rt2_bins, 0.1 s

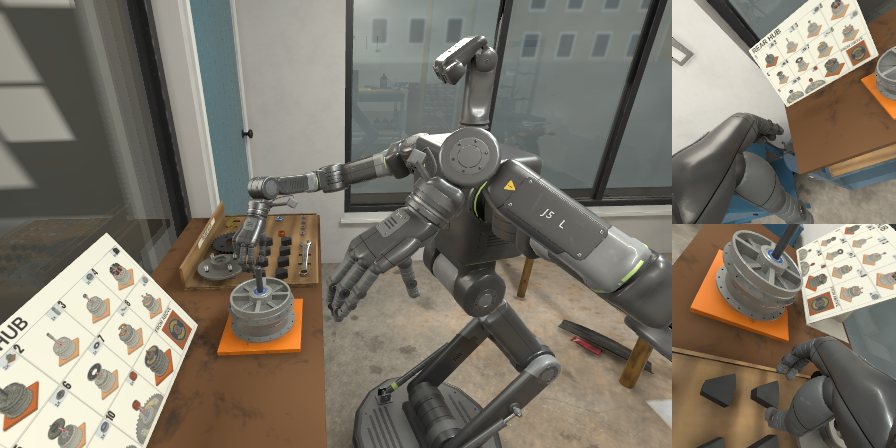R 524 -176 57, 0 0 -100, 54 84 0, 44, tips 15 17 125, 24 76 125, 6 76 126, -10 40 66, -21 39 60. L 358 364 301, 0 -1 -100, -100 0 0, 96, tips 15 12 123, 21 -106 124, 4 -106 125, -13 -107 122, -28 -104 102. Base. Camera 511 765 617, -21 -88 -43, -97 23 0

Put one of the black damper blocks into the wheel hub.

0 128 128 124 128 128 128 137 128 128 128 128 128 128 128 128 128 128 128 128 128 128 128 128 128 128 128 128 128 0 128 128 128 128 128 128 128 128 128 128 128 128 128 128 128 128 128 128
